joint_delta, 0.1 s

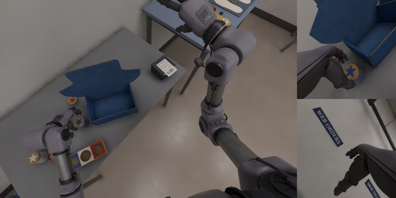R joints 27 14 134 35 -62 -20, 573 -214 472, 85 20 -48, 34 48 81, 96, tips 15 -12 123, 26 105 124, 5 106 125, -16 106 122, -40 102 103. L joints 0 15 119 21 -82 -6, 464 300 82, 0 0 -100, -96 26 0, 66, tips 15 -6 124, 24 -87 126, 5 -87 125, -11 -40 66, -27 -38 59. Torso joints 471. Base. Camera 213 -17 758, 34 -11 -93, -31 -95 0

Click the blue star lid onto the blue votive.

R500500500500500500500 L544474465484484483500t500500500i500500500m500501500r500500500l500500501
